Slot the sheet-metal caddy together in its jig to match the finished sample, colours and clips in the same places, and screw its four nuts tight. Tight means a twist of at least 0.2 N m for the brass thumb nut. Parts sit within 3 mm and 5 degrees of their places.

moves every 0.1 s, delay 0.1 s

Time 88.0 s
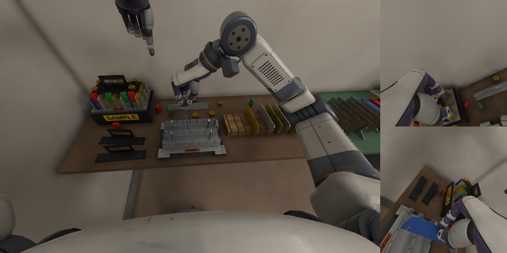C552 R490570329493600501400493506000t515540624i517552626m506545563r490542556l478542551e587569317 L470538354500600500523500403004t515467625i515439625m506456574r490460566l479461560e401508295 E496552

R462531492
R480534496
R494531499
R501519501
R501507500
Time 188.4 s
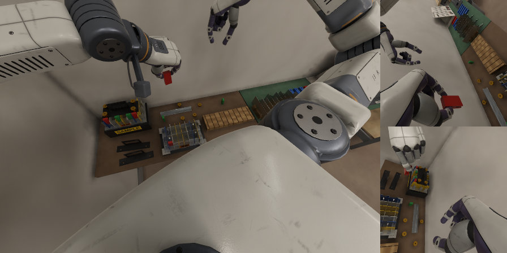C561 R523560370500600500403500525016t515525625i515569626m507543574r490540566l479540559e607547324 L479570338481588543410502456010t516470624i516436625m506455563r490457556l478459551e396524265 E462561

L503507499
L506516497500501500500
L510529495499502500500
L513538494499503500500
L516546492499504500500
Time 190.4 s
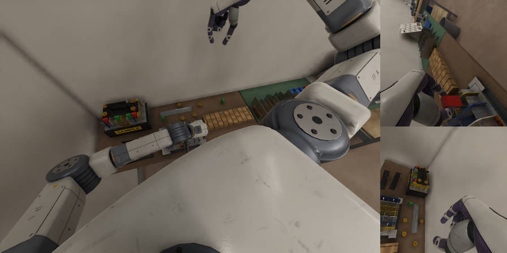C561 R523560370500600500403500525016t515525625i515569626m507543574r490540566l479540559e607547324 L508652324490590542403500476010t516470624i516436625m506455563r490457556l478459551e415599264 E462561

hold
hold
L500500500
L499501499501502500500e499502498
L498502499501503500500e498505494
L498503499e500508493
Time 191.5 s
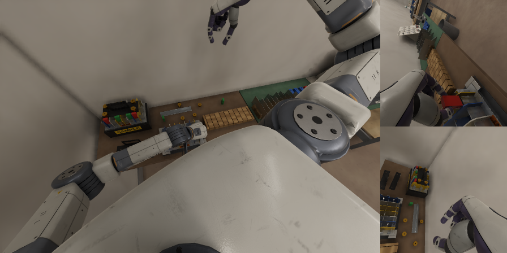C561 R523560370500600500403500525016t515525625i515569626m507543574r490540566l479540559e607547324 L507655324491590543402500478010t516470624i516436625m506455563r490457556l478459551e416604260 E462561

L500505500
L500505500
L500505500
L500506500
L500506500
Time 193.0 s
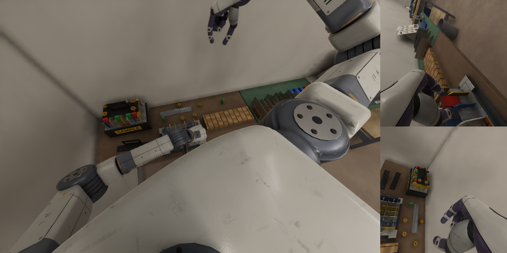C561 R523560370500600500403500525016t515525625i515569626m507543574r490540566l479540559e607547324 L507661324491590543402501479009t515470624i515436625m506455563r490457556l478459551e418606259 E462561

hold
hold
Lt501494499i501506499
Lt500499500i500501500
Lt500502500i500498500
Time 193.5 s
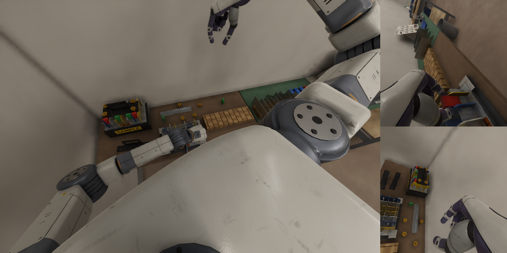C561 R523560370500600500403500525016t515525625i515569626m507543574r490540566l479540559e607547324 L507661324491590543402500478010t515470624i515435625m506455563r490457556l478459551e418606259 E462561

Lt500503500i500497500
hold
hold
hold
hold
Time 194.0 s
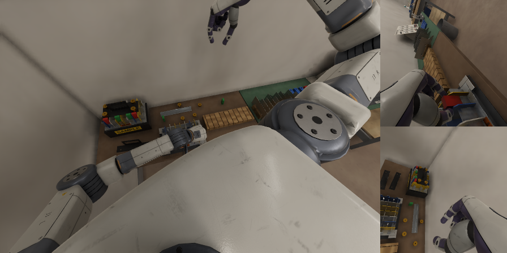C561 R523560370500600500403500525016t515525625i515569626m507543574r490540566l479540559e607547324 L507661324491590543402500478014t515473624i515432626m506455563r490457556l478459551e418606259 E462561

Rt500504499i500496499 L499496500
Rt501508498i501492498m500500498r500501498l500500499 L499488500
Rt500503499i500497499m499500500r500501500l500499500 L495478503499498499500t500501500m500501503r500502502l500501501
Rt500504499i500496499m500500499r500500499l500500499 L488467507496494499500m500501506r500501504l500501503
R498503500t500505499i500495499m500500497r500500497l500500497 L480460512494491499500r500502507l501503504
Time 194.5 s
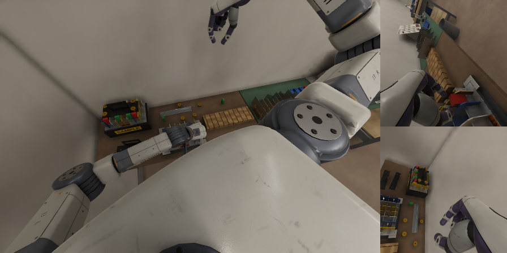C561 R523560370500600500403500525008t515530623i516563624m506543573r490541565l479539559e607547324 L506655325491590542403501476015t515473624i515432626m506456564r490458557l478459551e416605259 E462561

R493510500500499500500r500500497l501500497 L474455516493489498500t500501500l501501505
R487520499500497500500t500496501i499505501m500500502r500500502l500500502 L470456517493488497500m500502504r500500504
R480531498500496500500m500500502r500500502l500499502 L468455518493488497500m500501504r500500502l500500502
R474539498500495500500m500500502r500500502l500500502 L467456519493488497500r500500502l500500502
R471544498500493501500t500497501m500501501r500500501l500500501 L467456519493488497500m500500502
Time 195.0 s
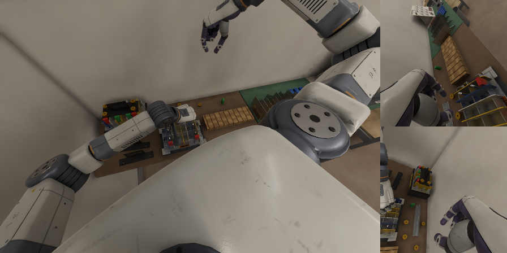C561 R517570369500600500402500521010t515529624i515565625m507543573r490540565l478539559e606547325 L491632333488595528410501457015t515474624i515432626m506458572r490459564l479461557e409594263 E462561

R469546498501493501500 L468457518493488497500m500499502r500500502l500500502
R469548497501493501500r500500501 L468456519493488496500r500501501
R469548497500493501500 L467457519494488496500
R469548497500493501500 L466456519494488496500m500499501e488472505
R469547498501494501500 L467457518494488495500
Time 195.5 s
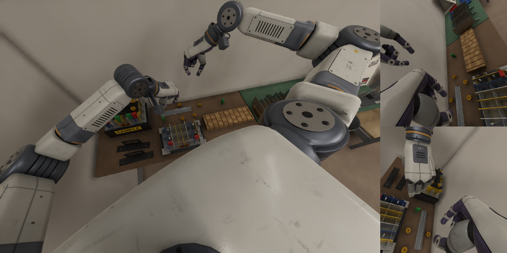C561 R500595368499600499400499508013t515527624i515566625m507544574r490540566l478539560e599550333 L474609342490598514421501439015t515474624i515432626m506457574r490460566l478461559e402582266 E462561

R469546498501494501500 L468456518494488495500
R469547497500493501500 L468457518495488495500
R470547497500493501500e473515518 L469459517495489495500
R470547498501494501500 L471463515496490496500
R469547498501494501500 L477470512497492497500
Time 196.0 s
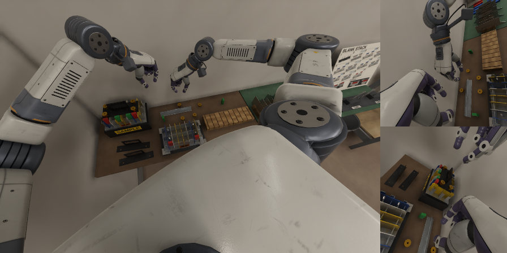C561 R484620367498600499400498496013t515527624i515566625m507544574r490540566l478539560e586558343 L457586351498600503436500423016t515474624i515432626m507456574r490460566l478461559e398568269 E462561

R469547497500493500500 L486481508498495498500
R470547497500493500500 L494492504
R469548497500493501500
R469548497501494501500 L500500500
R470546497501494501500e462526503
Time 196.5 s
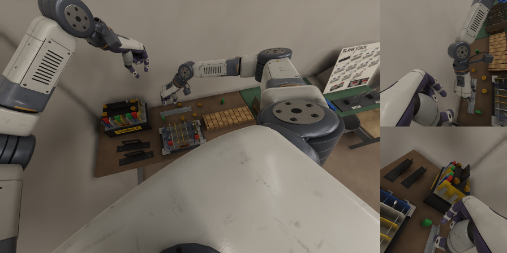C561 R468645365497600499401497483013t515527624i515566625m507544574r490540566l478539560e568571349 L452579353500600500441500420016t515474624i515432626m507456574r490460566l478461559e398563270 E462561

R471544498501494501500e462526500
R475540498500494501500e465524498
R482534498500496501500e473522496
R490522500501498501500
R496510500501499500500
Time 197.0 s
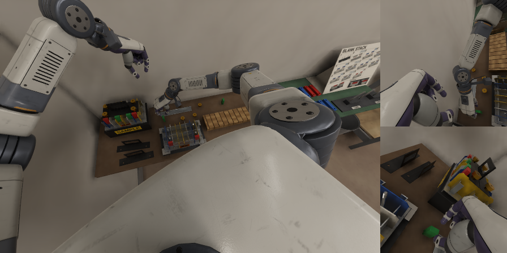C561 R455666364496600498403496474013t515527624i515566625m507544574r490540566l478539560e550584349 L453580353500600500441500420016t515474624i515432626m507456574r490460566l478461559e399563270 E462561

hold
hold
hold
R500506499500497500500
R500513498500495501500
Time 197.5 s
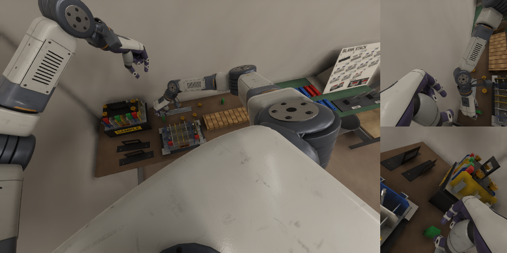C561 R455667364496600499404496473013t515527624i515566625m507544574r490540566l478539560e548586349 L452579353500600500441500420016t515474624i515432626m507456574r490460566l478461559e398563270 E462561

R500516498500496501500
R501514499
R501508499
Rt500506500i500496500
hold
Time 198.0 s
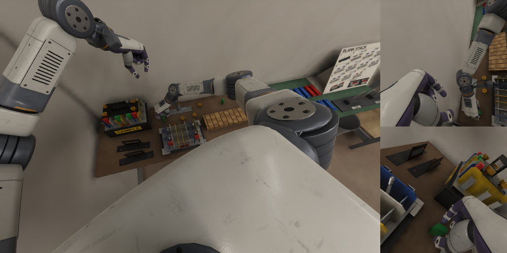C561 R455673363496600499405495469013t515527624i515566625m507544574r490540566l478539560e546590347 L452580353500600500441500420016t515474624i515432626m507456574r490460566l478461559e398563270 E462561

hold
Rt500505500i501496500
Rt500504500i501496500
Rt500504500
Rt500505500i500496500
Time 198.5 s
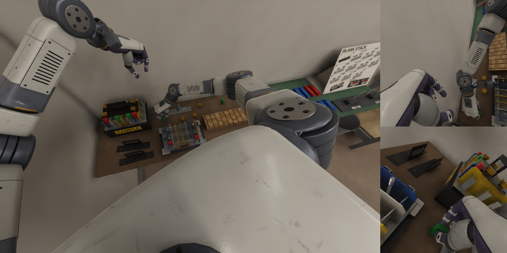C561 R455673363496600499405496469002t515535625i516560625m507544574r490540566l478539560e546590347 L452580353500600500441500420016t515474624i515432626m507456574r490460566l478461559e398563270 E462561

Rt500503499i500497499
Rt501507497i501493497m500500498r500500498l501500498
Rt501511496i502489496m500500497r500500497
Rm500500497l501501497
Rt501511496m500500497r500500497
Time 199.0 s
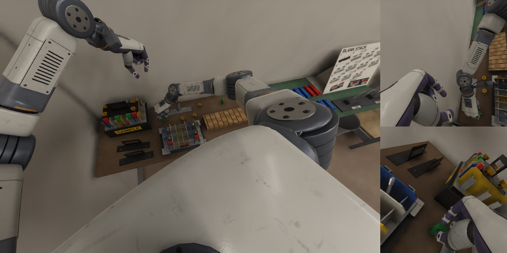C561 R455673363496600499405496469000t515537624i516559625m507544572r490540564l479539558e546590347 L452580353500600500441500420016t515474624i515432626m507456574r490460566l478461559e398563270 E462561

R500499500m500500497r500500497l501500497
R499491500m500500497r500500497l500500498
R499481501
R500466501m500500497r500500497l500500498
R501455499500499499500
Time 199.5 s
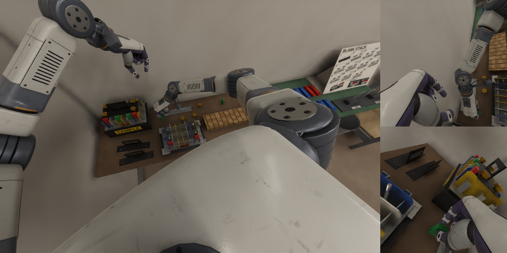C561 R455668363496600499405496469000t515537624i516559625m507544568r490540560l479540554e547588347 L452580353500600500441500420016t515474624i515432626m507456574r490460566l478461559e398563270 E462561

R504450493500495500500e515473510
R509455487500489500500t501510497m500500497r500501498l500501498e515476507
R515468479499481500500e513485503
R519482472499474499500
R522492468499470499500m500501499r499501499l500501499
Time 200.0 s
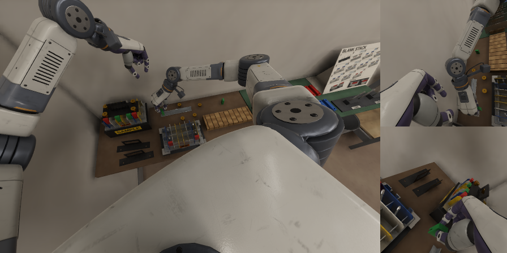C561 R459647357496600499413496450000t515537624i516559625m507544564r491541557l479541552e555577351 L452580353500600500441500420016t515474624i515432626m507456574r490460566l478461559e398563270 E462561

R522497469500469500500
R523500468499469500500
R522501467499470500500r500502500
R522501467499470499500e498498501
R523501467500470499500
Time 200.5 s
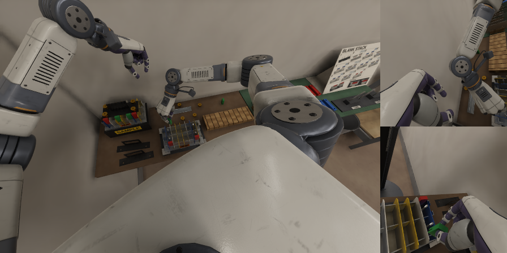C561 R471645340497600497452496412000t515537624i516559625m507545563r490542556l478541551e558577351 L452580353500600500441500420016t515474624i515432626m507456574r490460566l478461559e398563270 E462561

R522501468500470500500
R522503467499469500500
R521505468499470499500
R520508471500473499500
R514512480500478499500
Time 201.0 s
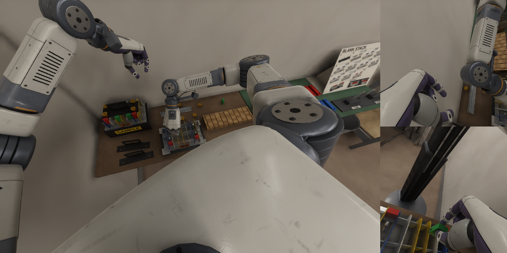C561 R483647323500600496504496400000t515537624i516559625m507545563r490543556l478541551e556578351 L452580353500600500441500420016t515474624i515432626m507456574r490460566l478461559e398563270 E462561

R507515489500483500500e487505501
R502511496500491500500
R500504499
hold
hold
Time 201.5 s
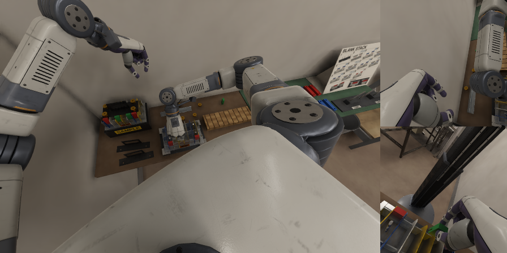C561 R486651319500600496524496403000t515537624i516559625m507545563r490543556l478541551e552579351 L452579353500600500441500420016t515474624i515432626m507456574r490460566l478461559e398563270 E462561

R501500500499500499500
R501502500498501500500
R501503500497501500500
R501503501497501500500
hold
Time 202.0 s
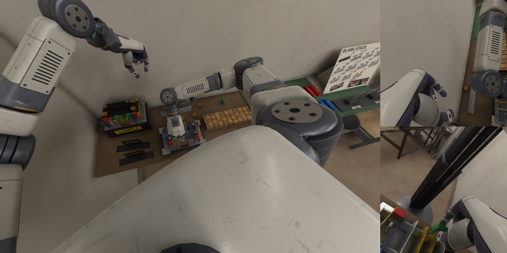C561 R486652319501600493523493403000t515537624i516559625m507545563r490543556l478541551e552580351 L452579353500600500441500420016t515474624i515432626m507456574r490460566l478461559e398563270 E462561

R500502500
R500504500
R500506500
R500506500
R500506500
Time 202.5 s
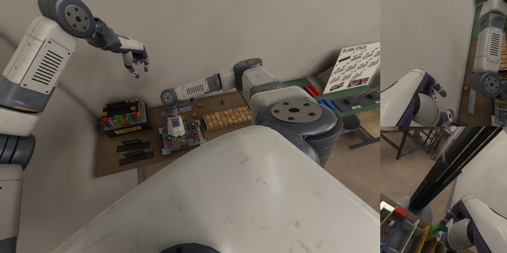C561 R486654319501600492523492403000t515537624i516559625m507545563r490543556l478541551e552581350 L452579353500600500441500420016t515474624i515432626m507456574r490460566l478461559e398563270 E462561

R500506500
R500506500
R500505500
R500505500
R500505500
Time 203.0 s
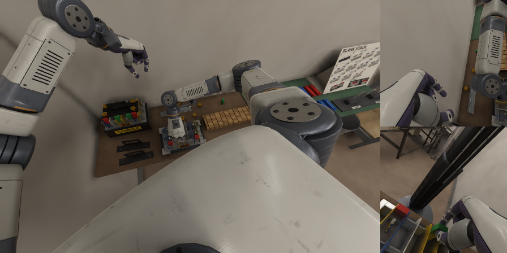C561 R486657319501600492523492403000t515537624i516559625m507545563r490543556l478541551e551582350 L452579353500600500441500420016t515474624i515432626m507456574r490460566l478461559e398563270 E462561

R500506500
R500506500
R500506499
R500505499
R500505500
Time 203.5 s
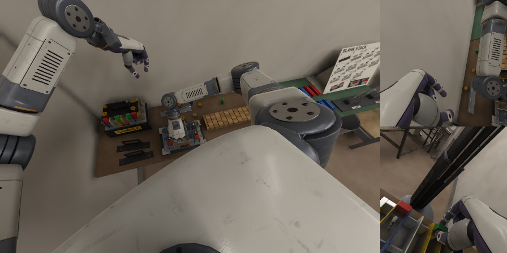C561 R486660319501600492523492403000t515537624i516559625m507545563r490543556l478541551e551584349 L452579353500600500441500420016t515474624i515432626m507456574r490460566l478461559e398563270 E462561

R500505500
R500504500
hold
R500500500
hold
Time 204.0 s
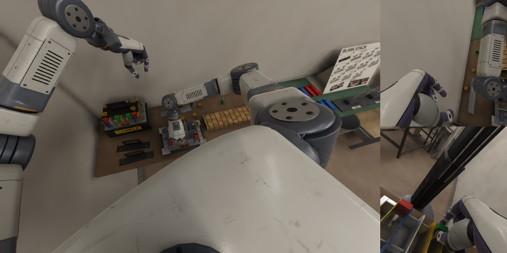C561 R486661319501600492523492403000t515537624i516559625m507545563r490543556l478541551e550585349 L452579353500600500441500420016t515474624i515432626m507456574r490460566l478461559e398563271 E462561

hold
hold
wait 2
Rt501507498i500493498
Rt500502500i500498500
Rt500498500i500501500
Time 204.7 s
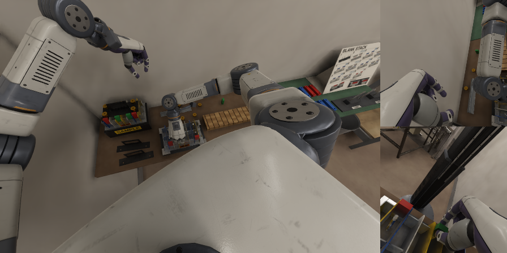C561 R486661319501600492523492403001t515537624i516559625m507545563r490543556l478541551e550585349 L452579353500600500441500420016t515474624i515432626m507456574r490460566l478461559e398563270 E462561

Rt500498500i500502500
hold
Rt500499500
R500498500
R501490501t500498500m500499503r500498502l500499501
R504481504500502500500t500494500i500504500r500499503l500499503
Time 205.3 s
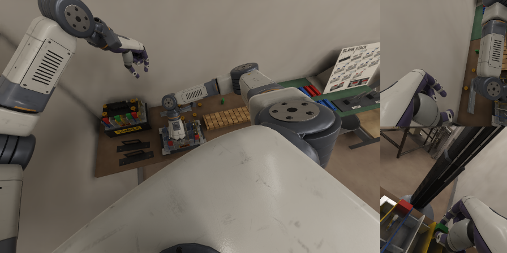C561 R486661319501600492523492403004t515534624i516561625m507545563r490543556l478541551e551585349 L452579353500600500441500420016t515474624i515432626m507456574r490460566l478461559e398563270 E462561

R512476514500509500500t500494500m500499507r500498507l501498506
R522476524501516500500i499504500m499500505
R531484534501521500500m499500503r500500504l500500502
R536492540500523500500t500499500m500500502r500500502l500500502
R538498544500525500500m500500502r500500502e543480489
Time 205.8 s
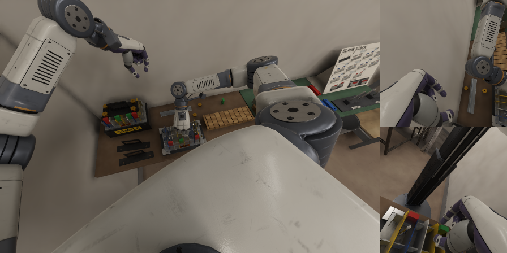C561 R494651328499600494503494400012t515528624i515566625m506544570r490541563l479539557e565577349 L452579353500600500441500420016t515474624i515432626m507456574r490460566l478461559e398563270 E462561

R537500543500525500500m500500502l501499503
R537500543500525499500m500500502l500500502
R537500542501525499500m500500502r500499501l500500501
R538500543501525500500m500500502
R539500543501525500500m500500502
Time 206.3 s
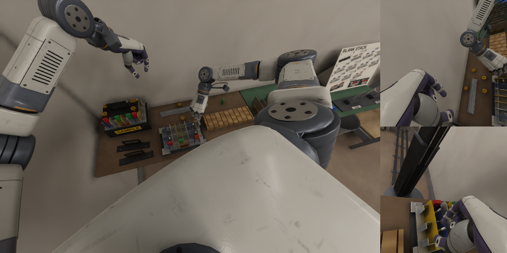C561 R514650350497600494459494409012t515528624i515567625m506544572r490541565l478539559e585568342 L452579353500600500441500420016t515474624i515432626m507456574r490460566l478461559e398563270 E462561

R538501542501525499500
R537501543501525499500
R537500543500525499500
R537500543500525500500
R537500542501525500500e504495498
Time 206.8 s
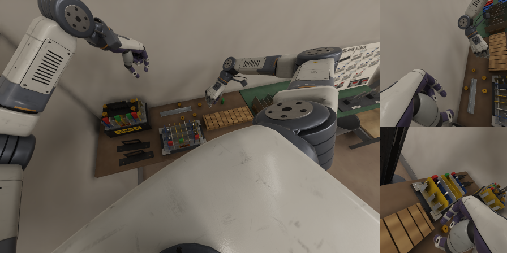C561 R534650373496600497422495437012t515528624i515567625m507544574r490540566l478539559e593563337 L452579353500600500441500420016t515474624i515432626m507456574r490460566l478461559e398563270 E462561

R537501542501525499500
R536505542501525499500
R534514539500524499500
R526527530500520499500
R516536520500515499500
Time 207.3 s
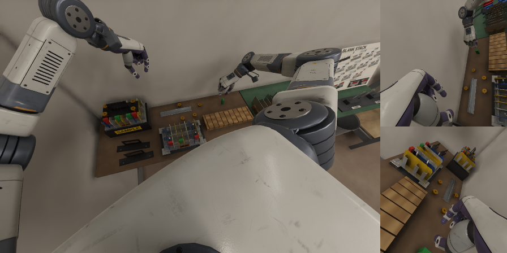C561 R553653395496600499403496478012t515528624i515567625m507544574r490540566l478539559e592565337 L452580353500600500441500420016t515474624i515432626m507456574r490460566l478461559e398563271 E462561

R507536509501509499500
R502528502
R500515499
hold
hold
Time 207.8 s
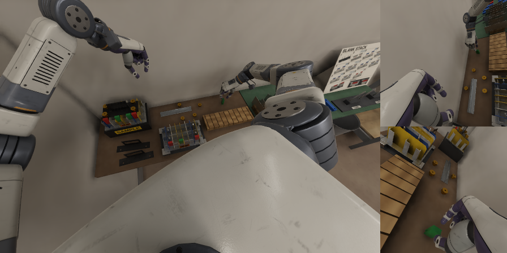C561 R558667400496600500400496493012t515528624i515567625m507544574r490540566l478539559e586576339 L452580353500600500441500420016t515474624i515432626m507456574r490460566l478461559e398563270 E462561

hold
R497507500500498500500e495511499
R496513500e490518501
R497517499499498501500e486518500
R499514500e487514500
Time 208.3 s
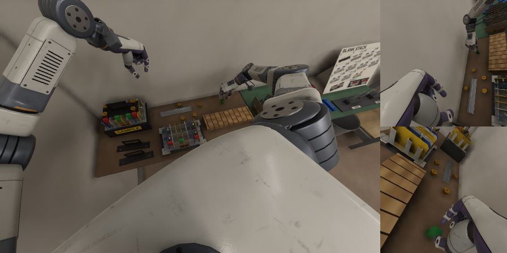C561 R557670400496600500401496490012t515528624i515567625m507544574r490540566l478539559e583579339 L452579353500600500441500420016t515474624i515432626m507456574r490460566l478461559e398563270 E462561

R499509500500500500500
Rt500504500i500495500
hold
Rt500504500i501495500
Rt500504500i501495500
